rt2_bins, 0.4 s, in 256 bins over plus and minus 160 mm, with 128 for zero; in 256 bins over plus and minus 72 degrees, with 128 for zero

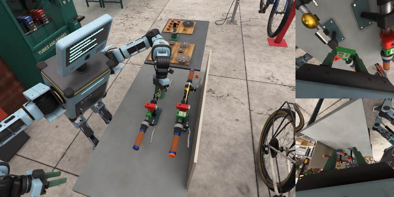R 429 -431 228, 20 69 -69, -96 1 -27, 49. L 499 226 234, 7 -26 -96, 91 -38 17, 53. Base. Camera 939 -387 987, -46 52 -72, 79 61 -6

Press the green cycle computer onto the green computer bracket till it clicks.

0 128 128 128 128 128 128 142 127 100 127 145 132 72 156 128 128 128
